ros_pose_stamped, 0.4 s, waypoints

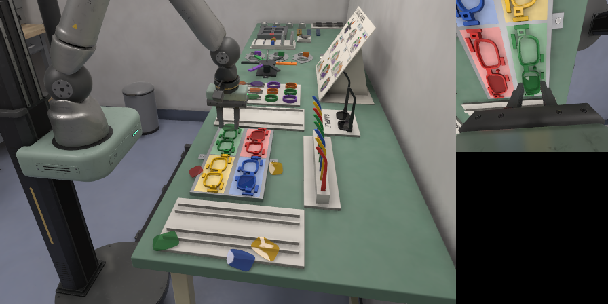R 442 123 53, -1 14 -99, -100 -2 1, 34. Camera 622 -803 522, -17 84 -51, 98 18 -3
pose: {position: {x: 0.4421, y: 0.1226, z: 0.0530}, orientation: {x: -0.711, y: 0.700, z: 0.055, w: 0.048}}
gripper: {position: 0.0343}

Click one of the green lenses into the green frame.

pose: {position: {x: 0.4424, y: 0.1310, z: 0.0530}, orientation: {x: -0.704, y: 0.705, z: 0.057, w: 0.056}}
gripper: {position: 0.0318}
